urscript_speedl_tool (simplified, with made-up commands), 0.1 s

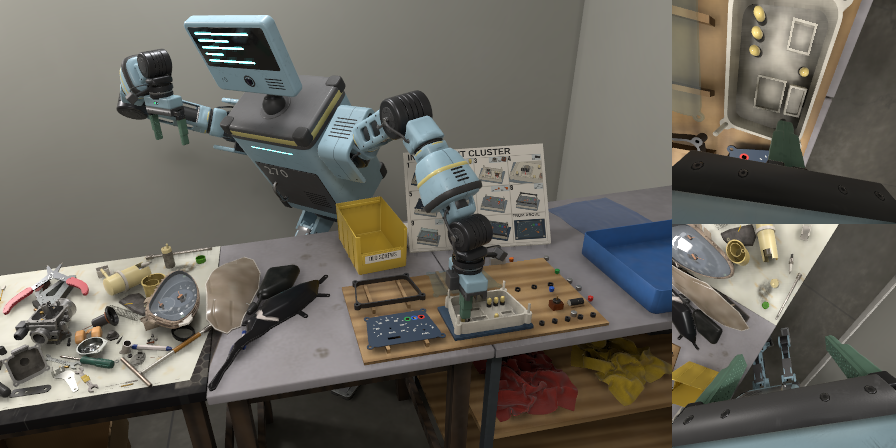R -505 417 1419, 0 100 0, -81 0 59, 110. L 246 735 945, 0 100 0, 15 0 -99, 0. Base. Camera 792, -3 46 89, 100 7 0

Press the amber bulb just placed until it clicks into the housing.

right: speedl(in_tool([0.000, 0.000, 0.000, 0.00, 0.00, 0.00]), a=5)
right: rq_move(0)
left: speedl(in_tool([0.129, 0.012, -0.028, 0.00, 0.00, 0.00]), a=5)
left: rq_move(255)
set_base([0.000, 0.000, 0.00])
